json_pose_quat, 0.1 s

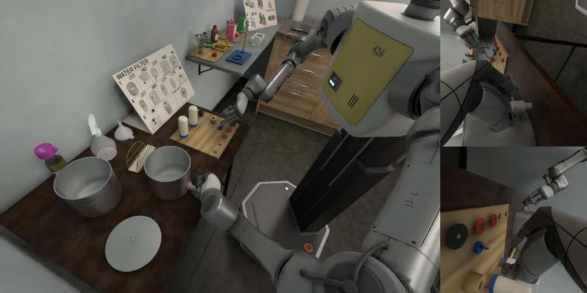R 426 -276 83, 82 -4 -57, 5 100 0, 19, tips 15 26 134, 16 76 136, 7 47 80, -11 44 71. L 560 94 45, 58 -36 -73, 53 85 0, 14, tips 16 -35 134, 26 -67 135, 7 -65 135, -11 -47 60. Base. Camera 572 485 710, -13 -67 -73, -99 10 9
{"right": {"position": [0.426, -0.276, 0.083], "rotation": [0.462, 0.024, 0.886, -0.012], "gripper": 0.019, "thumb": [0.015, 0.026, 0.134], "index": [0.016, 0.076, 0.136], "middle": [0.007, 0.047, 0.080], "ring": [-0.011, 0.044, 0.071]}, "left": {"position": [0.560, 0.094, 0.045], "rotation": [0.354, 0.255, 0.894, -0.103], "gripper": 0.014, "thumb": [0.016, -0.035, 0.134], "index": [0.026, -0.067, 0.135], "middle": [0.007, -0.065, 0.135], "ring": [-0.011, -0.047, 0.060]}, "base": [0.000, 0.000, 0.000]}

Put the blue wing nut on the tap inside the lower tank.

{"right": {"gripper": 0.018, "index": [0.016, 0.075, 0.136], "middle": [0.007, 0.047, 0.079], "ring": [-0.011, 0.044, 0.070]}, "left": {"gripper": 0.000, "thumb": [0.015, -0.054, 0.128], "index": [0.024, -0.055, 0.131], "middle": [0.006, -0.059, 0.133]}}
